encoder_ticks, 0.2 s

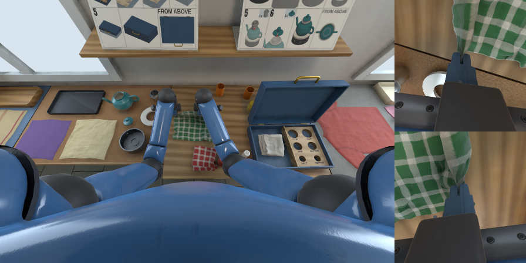R joints -23 21 90 -6 -97 -68, 573 -27 94, 26 0 -96, 96 0 26, 2. L joints -11 16 97 -3 -98 -80, 573 133 93, 26 0 -96, -96 0 -26, 2. Torso joints 692. Base. Head 0 63. Camera 93 0 798, 45 0 -89, 0 -100 0
1781,2284,3075,1980,947,1274,2,1925,2230,3155,2015,929,1137,2,692,0,0,2048,2049,2764

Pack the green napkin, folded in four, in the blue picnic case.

1763,2226,3145,1959,972,1288,0,1912,2169,3222,2002,967,1148,1,692,0,0,2048,2049,2764
